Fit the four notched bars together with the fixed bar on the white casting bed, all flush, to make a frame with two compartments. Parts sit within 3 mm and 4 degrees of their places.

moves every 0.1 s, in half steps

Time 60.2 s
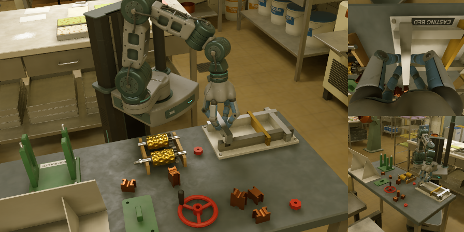C534 R533683508505598483585487449026t500477656i522500657m500523657r477500657e469586537

Ri463498476r538498475
R500500500i463498476r538498475
R500504500500498500500i463498476r538498475
R500510500i463498476r538498475
R498514499i463498477r538498475
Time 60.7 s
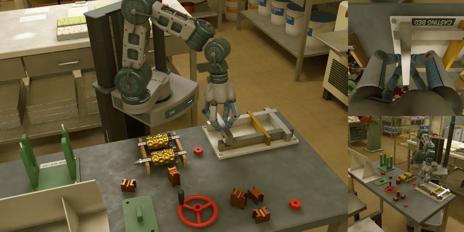C534 R533684507505598483586487450026t500477656i522500657m500523657r477500657e470586537

R499516502i463498477r538498475
R499516502i463498477r538498475
R500518500i463498476r538498475
R500516500i463498476r538498475
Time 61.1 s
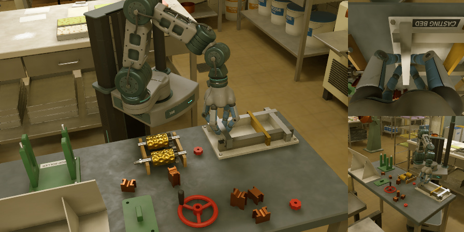C534 R533688508505598483585487450026t500477656i522500657m500523657r477500657e471587537

R500514500i463498476r538498475
R500514500i463498476r538498475
R498516499i463498476r538498475
R500514500i463498476r538498475
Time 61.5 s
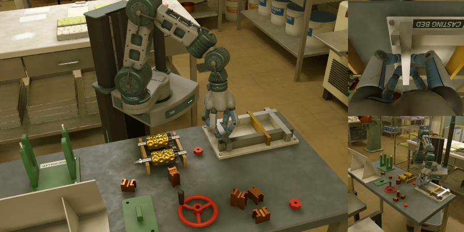C534 R533692507505598483585487450026t500477656i522500657m500523657r477500657e473587536

R500510500i463498476r538498475
R500508500i463498476r538498475
R500504500i463498476r538498475
Ri464498476r538498475
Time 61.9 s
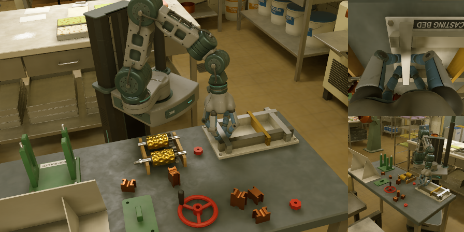C534 R533693507505598483585487450026t500477656i522500657m500523657r477500657e474588536

Ri463498476r538498475
Ri463497476r538498475
Ri463497477r538497475
R500504500t500512494i480498490m500480489r521498489
Rt500500499i500500499m500501500r501500500
Rt500498500i502500500m500502500r498500500
Rt500496500i504500500m500504500r496500500
Rt500490501i512500500m500510500r489500500
Rt500486501i515500500m500514500r486500500
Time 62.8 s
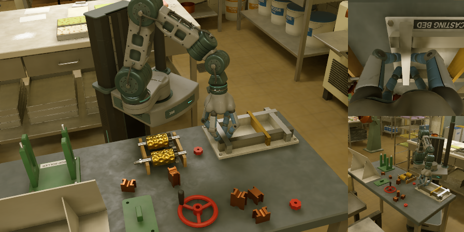C534 R533694507505598483585487450037t500471657i528500657m500528657r472500658e475588536

Rt500490501i512500500
Rt500496500i505500500m500506500r495500499
Rm500501500r499500500
Rt500501500i499500500r501500500
R500496500
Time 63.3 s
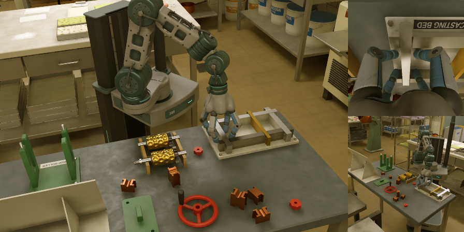C534 R533694507505598483585487450057t500462657i538500657m500538657r462500657e475588536

R500490500
R500474500
R500448500
R492428493497500497500
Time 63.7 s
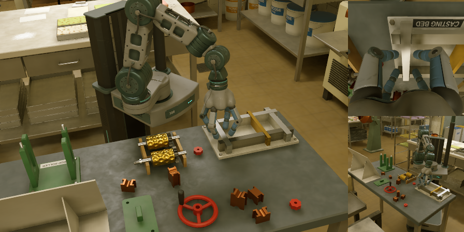C534 R533688507505598483586487450056t500463657i538500657m500538657r462500657e471587537

R482418479491500490500
R477414470485500482500
R477412468481498476500
R491412473479498475500
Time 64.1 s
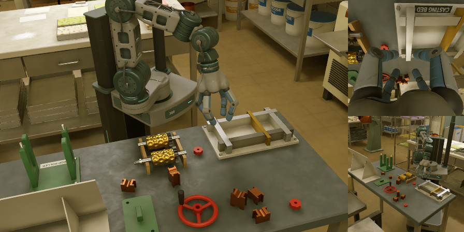C534 R529669502518595474583472453056t500463657i538500657m500538657r462500657e454585541

R509412482479500475500
R529432496482500479500e470502506
R545468512485498482500
R543496518490500488500
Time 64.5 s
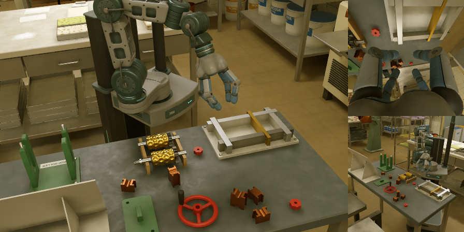C534 R535655500533587462577452458056t500463657i538500657m500538657r462500657e447586542

R527508512
R509510505498500499500
hold
hold
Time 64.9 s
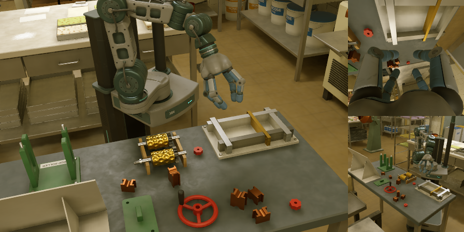C534 R538656502535585460576450459056t500463657i538500657m500538657r462500657e449586541

hold
hold
hold
hold
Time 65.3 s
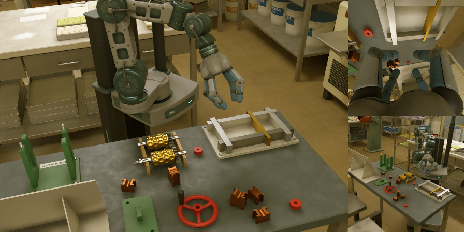C534 R538656502535585460576450459056t500463657i538500657m500538657r462500657e448586541

hold
hold
hold
hold
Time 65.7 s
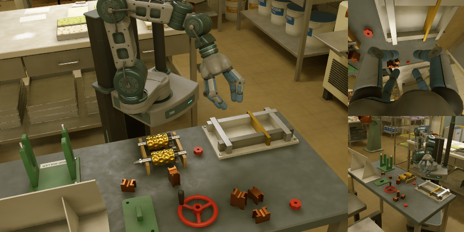C534 R538656502535585460576450459056t500463657i538500657m500538657r462500657e448586541

done
